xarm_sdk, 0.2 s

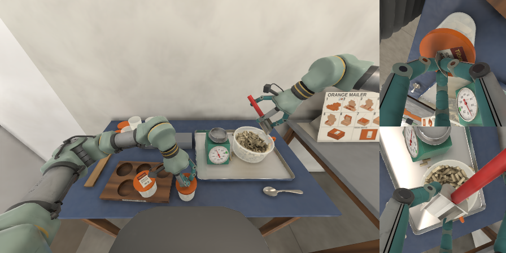R 538 -300 1048, 27 38 -89, 73 -68 -7, 88, tips 0 -11 147, 67 40 145, -53 42 145. L 352 11 889, -18 -34 -92, 46 80 -38, 5, tips 0 5 144, 7 -8 144, -13 -9 145. Base. Head 0 40. Camera 110 -1 1368, 76 0 -65, 0 -100 0
right.set_servo_cartesian([538.2, -300.2, 1048.4, -175.7, -27.3, 44.7])
right.set_gripper_position(529)
right.move_thumb(0.0, -10.7, 147.1)
right.move_index(67.0, 40.5, 144.6)
right.move_middle(-53.4, 41.7, 145.2)
left.set_servo_cartesian([351.6, 10.5, 889.0, -157.6, 0.6, 150.6])
left.set_gripper_position(31)
left.move_thumb(0.0, 4.8, 144.4)
left.move_index(6.7, -8.2, 144.5)
left.move_middle(-13.5, -9.1, 145.4)
base.move(0.0, 0.0, 0.0)
head.move(0.0, 40.1)

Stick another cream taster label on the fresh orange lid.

right.set_servo_cartesian([538.3, -300.5, 1048.7, -175.7, -27.3, 44.7])
right.set_gripper_position(441)
right.move_thumb(0.0, 11.7, 133.4)
right.move_index(65.9, 30.9, 146.2)
right.move_middle(-48.4, 20.5, 146.8)
left.set_servo_cartesian([349.6, 9.6, 883.9, -157.9, 0.3, 150.5])
left.set_gripper_position(199)
left.move_thumb(0.0, 31.8, 153.4)
left.move_index(20.4, -4.6, 143.0)
left.move_middle(-24.5, -13.0, 144.9)
base.move(0.1, 0.1, 0.0)
head.move(0.1, 40.1)
